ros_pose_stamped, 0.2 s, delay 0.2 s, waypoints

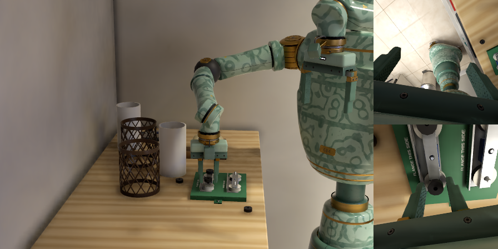R 489 -188 949, 0 0 -100, -78 62 0, 34. L 517 253 1280, 0 0 -100, 0 -100 0, 110. Base. Camera 1572 1026 1593, -61 -74 -28, -77 63 0
right_pose: {position: {x: 0.4888, y: -0.1878, z: 0.9491}, orientation: {x: -0.433, y: 0.901, z: -0.001, w: 0.000}}
right_gripper: {position: 0.0339}
left_pose: {position: {x: 0.5172, y: 0.2528, z: 1.2796}, orientation: {x: 1.000, y: 0.000, z: -0.001, w: 0.000}}
left_gripper: {position: 0.1100}
base: {forward: 0.0000, left: 0.0000, turn_left: 0.000}

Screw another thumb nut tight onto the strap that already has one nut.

right_pose: {position: {x: 0.4888, y: -0.1881, z: 0.9484}, orientation: {x: -0.652, y: 0.758, z: -0.001, w: 0.000}}
left_pose: {position: {x: 0.5171, y: 0.2529, z: 1.2792}, orientation: {x: 1.000, y: 0.000, z: 0.000, w: 0.000}}
